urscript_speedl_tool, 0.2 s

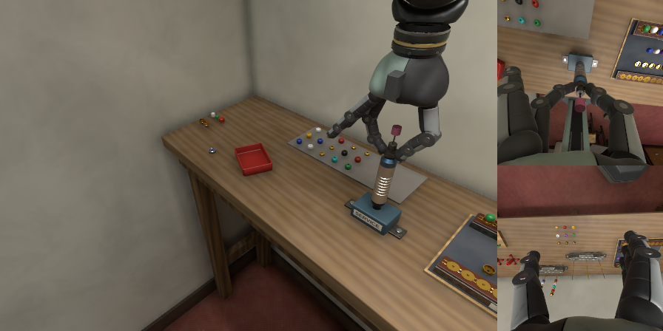R 422 186 -83, 0 100 0, -67 0 74, 126, tips 0 -75 145, 23 74 147, 0 74 147, -23 74 147. L 199 284 389, 0 100 0, 69 0 -73, 11, tips 0 16 145, 23 -91 139, 0 -13 146, -23 -91 139. Base. Camera 442, -5 61 79, 100 7 0

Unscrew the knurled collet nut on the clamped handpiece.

speedl(in_tool([0.000, 0.000, 0.000, 0.00, 0.00, 0.00]), a=5) # right
rq_move(0) # right
set_thumb([0.000, 0.000, 0.000]) # right
set_index([0.000, 0.000, 0.000]) # right
set_middle([0.000, 0.000, 0.000]) # right
set_ring([0.000, 0.000, 0.000]) # right
speedl(in_tool([0.000, 0.002, 0.003, 0.00, 0.00, -2.14]), a=5) # left
rq_move(255) # left
set_thumb([0.000, 0.000, 0.000]) # left
set_index([0.000, 0.008, 0.004]) # left
set_middle([0.000, 0.000, 0.000]) # left
set_ring([0.000, 0.008, 0.007]) # left
set_base([0.000, 0.000, 0.00])
